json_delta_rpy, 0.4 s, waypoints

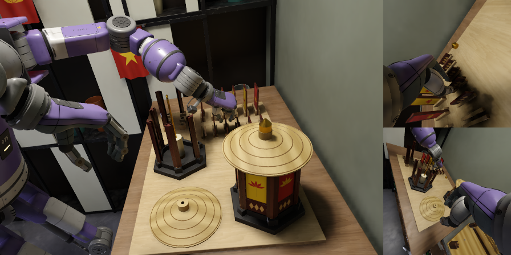R 380 -190 286, 1 0 -100, 77 64 1, 34, tips 15 22 124, 21 72 125, 4 71 125, -12 72 122. L 635 243 62, 0 38 -93, -100 0 0, 8, tips 15 -31 125, 15 -63 126, 7 -43 74, -10 -40 66. Base. Camera 588 -561 564, -8 84 -54, 99 0 -15

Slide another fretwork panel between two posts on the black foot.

{"right": {"position": {"x": 0.1, "y": 0.0, "z": 0.0}, "thumb": {"thumb_x": 0.0, "thumb_y": -0.3, "thumb_z": 0.1}, "index": {"index_x": 0.0, "index_y": 0.1, "index_z": 0.0}, "middle": {"middle_x": 0.0, "middle_y": 0.3, "middle_z": -0.2}, "ring": {"ring_x": 0.0, "ring_y": -0.3, "ring_z": 0.0}}, "left": {"position": {"x": 0.4, "y": -1.2, "z": -16.6}, "grip": 0.00, "thumb": {"thumb_x": 0.1, "thumb_y": -10.0, "thumb_z": -0.4}, "index": {"index_x": 1.6, "index_y": 12.5, "index_z": -0.7}, "middle": {"middle_x": 0.0, "middle_y": 0.0, "middle_z": -0.3}, "ring": {"ring_x": 0.0, "ring_y": -0.1, "ring_z": -0.7}}, "base": {"forward": -0.3, "left": 0.3, "turn_left": 0.0}}
